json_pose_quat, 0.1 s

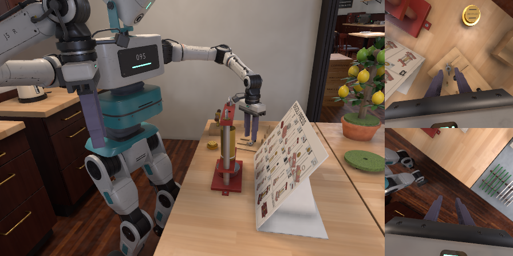R 400 -395 349, 0 0 -100, 77 -64 0, 42. L 473 320 60, 0 0 -100, -89 46 0, 37. Base. Camera 850 -665 571, -54 74 -41, 82 56 -6
{"right": {"position": [0.400, -0.395, 0.349], "rotation": [0.001, 0.906, 0.424, 0.002], "gripper": 0.042}, "left": {"position": [0.473, 0.320, 0.060], "rotation": [0.001, -0.520, 0.854, 0.000], "gripper": 0.037}, "base": [0.000, 0.000, 0.000]}

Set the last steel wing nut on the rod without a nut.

{"left": {"position": [0.474, 0.319, 0.056]}}
